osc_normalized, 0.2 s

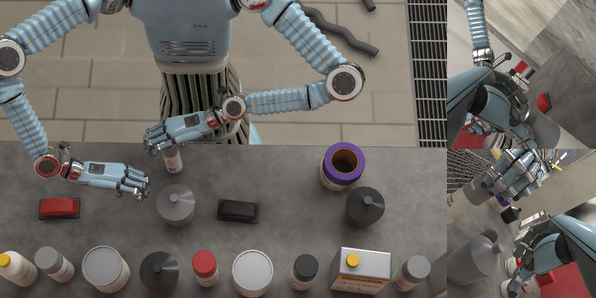R 469 -151 203, 34 19 -92, -10 98 17, 46, tips 16 58 127, 25 120 127, 7 121 128, -11 121 122, -28 123 106. L 328 -55 207, 23 -21 -95, -18 95 -26, 71, tips 16 -46 128, 25 -133 127, 7 -133 127, -11 -133 122, -27 -136 106. Camera 1024 172 1937, -37 -4 -93, -3 100 -3

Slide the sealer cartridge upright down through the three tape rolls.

[0.000, 0.000, 0.000, 0.000, 0.000, 0.000, 0.14, 0.000, 0.000, 0.000, 0.000, 0.000, 0.000, 0.000, 0.000, 0.000, 0.000, 0.000, 0.000, 0.000, 0.000, 0.000, -0.006, 0.003, -0.104, 0.000, 0.000, 0.000, -0.23, 0.000, 0.000, 0.000, 0.000, 0.000, 0.000, 0.000, 0.000, 0.000, 0.000, 0.000, 0.000, 0.000, 0.006, 0.000]
